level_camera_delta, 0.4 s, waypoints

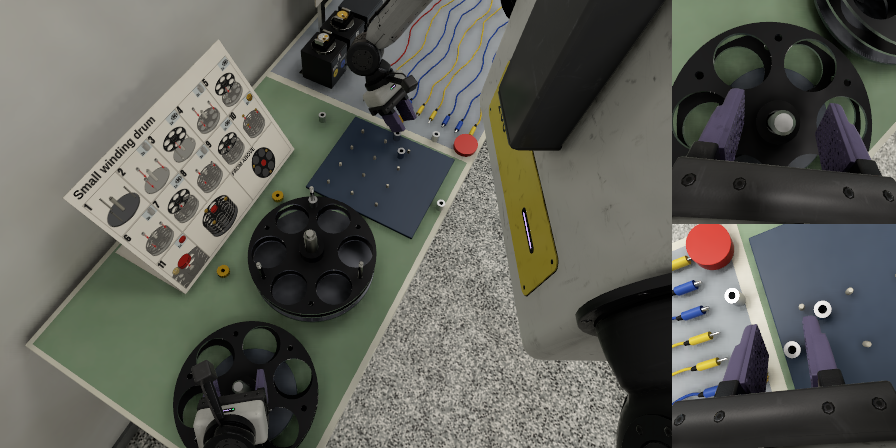R 147 806 689, 52 74 -43, -63 0 -77, 34. L -162 754 100, -11 71 70, 99 0 16, 65. Base. Camera 880, -1 89 46, 100 1 0

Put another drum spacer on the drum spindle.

R497543499500499500500 L500500500 B500500500
